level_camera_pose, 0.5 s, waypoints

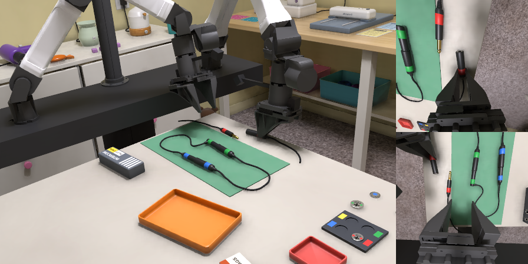R -9 414 1031, 15 95 -28, -82 -4 -58, 45. L 130 484 992, -11 99 -9, 64 14 75, 15. Camera 1259, -3 43 90, 100 8 0
R498603508515595472418496442045 L533621498489599491564514575015

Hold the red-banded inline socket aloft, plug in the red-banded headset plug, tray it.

R503607509516595473419497442045 L533609496481597487570523568005
